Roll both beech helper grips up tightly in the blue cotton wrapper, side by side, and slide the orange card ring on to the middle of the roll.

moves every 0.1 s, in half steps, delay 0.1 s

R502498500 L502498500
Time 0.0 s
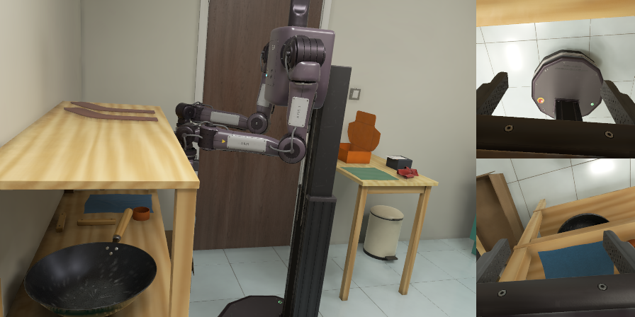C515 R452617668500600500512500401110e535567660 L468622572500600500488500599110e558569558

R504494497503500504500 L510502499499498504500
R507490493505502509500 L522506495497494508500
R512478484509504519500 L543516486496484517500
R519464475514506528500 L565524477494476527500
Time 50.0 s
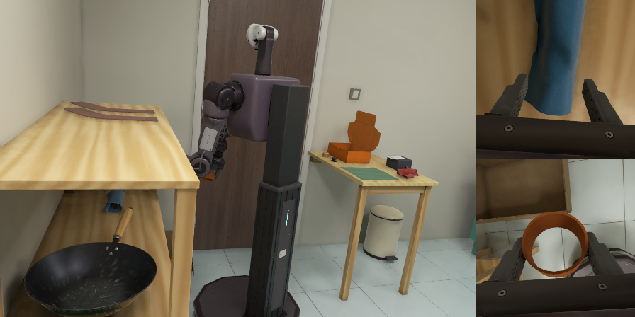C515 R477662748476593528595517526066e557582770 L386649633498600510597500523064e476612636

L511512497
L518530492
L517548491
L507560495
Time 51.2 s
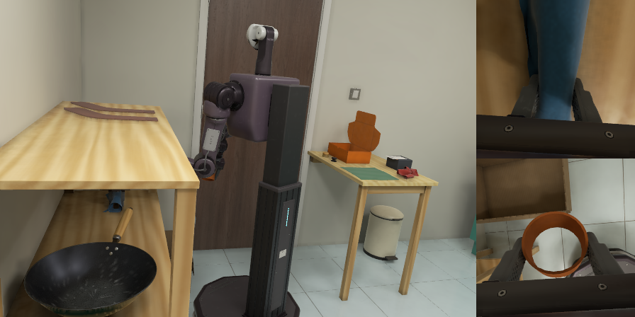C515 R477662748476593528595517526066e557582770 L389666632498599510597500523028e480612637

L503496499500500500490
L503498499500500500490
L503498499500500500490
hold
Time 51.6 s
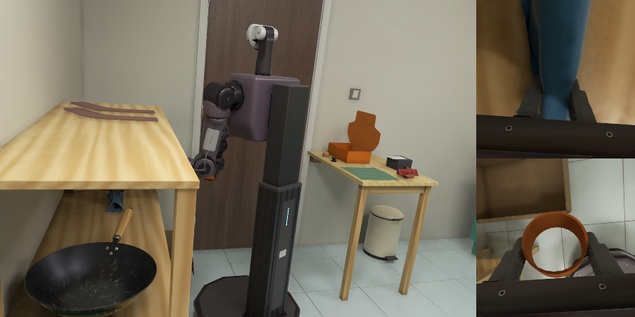C515 R477662748476593528595517526066e557582770 L389666632498599510597500523027e480612637

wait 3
L501494498
L501480498
R504498498497500501500 L506464501499502502500
R510498492483506506500 L535452507494508503500
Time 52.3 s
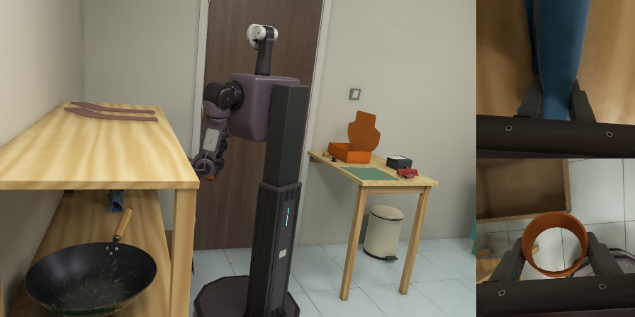C515 R477662748476593528595516526066e557582770 L389664632498600510597500523027e480612637

R517498482465512512500 L569448513488518505500
R524498475448516514500 L598462518484526507500
R527494470438518515500 L617480522482530508500
R525492468435518513500 L621490527481532505500
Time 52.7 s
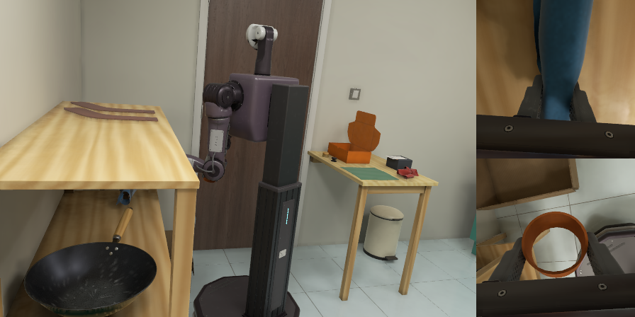C515 R480662744471596507595528513066e568580772 L402655635495600501599505511027e494613631

R525490468434518510500 L617492534483532502500
R525490468436518507500 L614494543489530498500
R524490470439516506500 L612494554496528495500e545464422
R525488473442514503500 L607492567503526490500e530470445
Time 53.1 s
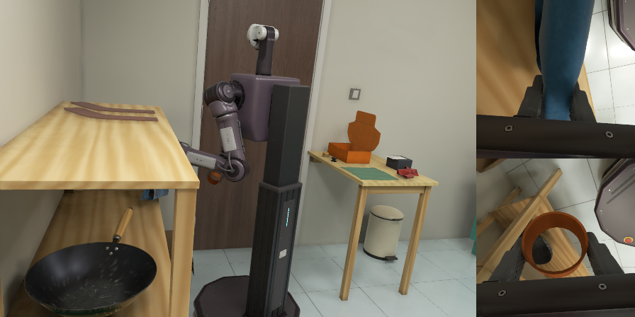C515 R486660738462586466593534483066e583579772 L428652642491599490599508487027e515607612

R526486476445512503500 L601492577509526489500e523478472
R525484477448510502500 L597494584513526489500e520484489
R525484477449508500500 L594494585514524487500e517490498
R524484479452506500500 L590494583517522487500e512494503
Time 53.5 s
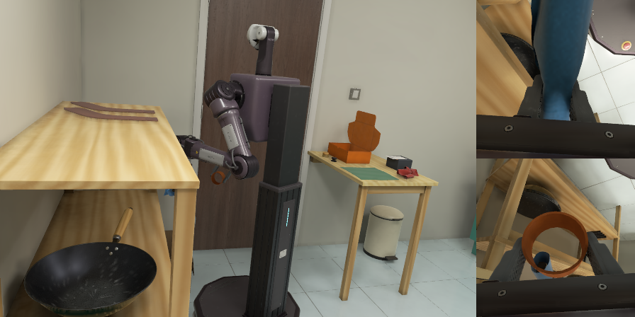C515 R491658732456565438589524462066e589579770 L451651659496600496594503467027e521601602

R521486480456506500500 L582494578516520488500e506498501
R516488484468504500500 L561496559513516494500
R511492490479500500500 L537498536509510496500
R504496493491500499500 L517500515
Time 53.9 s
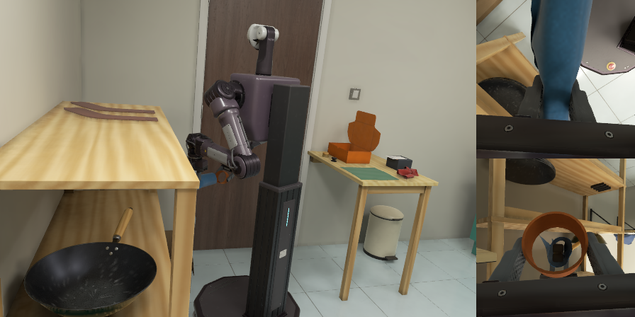C515 R496655729453542423587510452066e590582768 L468649675503600507589500454027e522600600

L505500503501502498500
hold
hold
R501498498 L499498497
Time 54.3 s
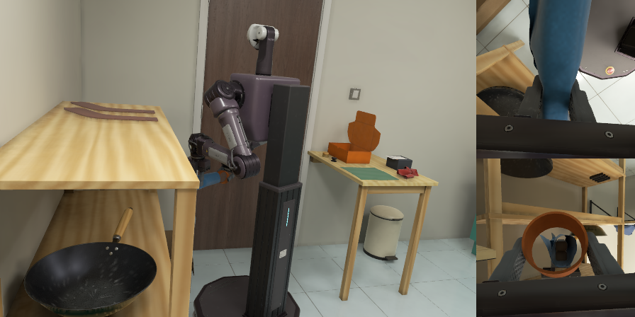C515 R496654728453539421587507452066e590582768 L470649678505600508588500452027e522600601

hold
R499498497
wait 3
R494498490504492500500
R490498482509484501500
R481498473513474498500
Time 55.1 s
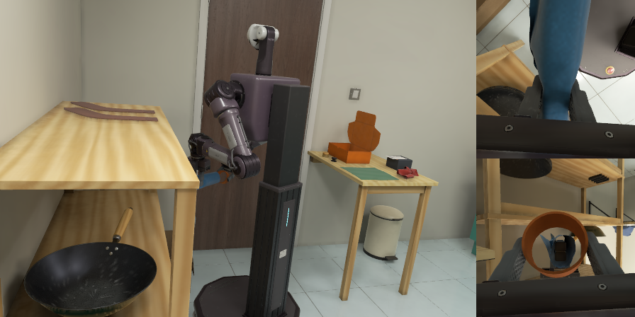C515 R496654728455540420588508454066e589582768 L470649678505600508588500452027e522600601

R476498465517466498500
R473496463516464500500
R474496462511466502500
R477496461506476501500
